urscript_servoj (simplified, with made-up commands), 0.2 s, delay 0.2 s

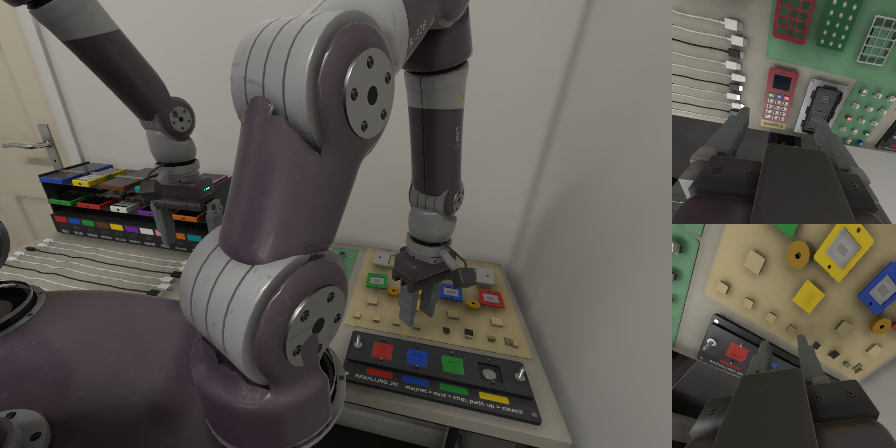R joints 28 22 20 119 0 19 -71, 337 -334 50, 0 0 -100, 68 -73 -1, 38. L joints -20 3 20 121 0 36 20, 332 92 144, 0 0 -100, 0 -100 0, 94. Torso joints 655. Base. Camera -128 -286 438, 88 19 -44, 22 -98 1
right: servoj([0.4836, 0.3802, 0.3564, 2.0706, 0.0038, 0.3393, -1.2339])
right: rq_move(153)
left: servoj([-0.3408, 0.0510, 0.3522, 2.1190, -0.0004, 0.6201, 0.3410])
left: rq_move(0)
set_torso([0.655])
set_base([0.000, 0.000, 0.0000])

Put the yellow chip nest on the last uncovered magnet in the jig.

right: servoj([0.3983, 0.4913, 0.3098, 1.8991, -0.0135, 0.4417, -1.7415])
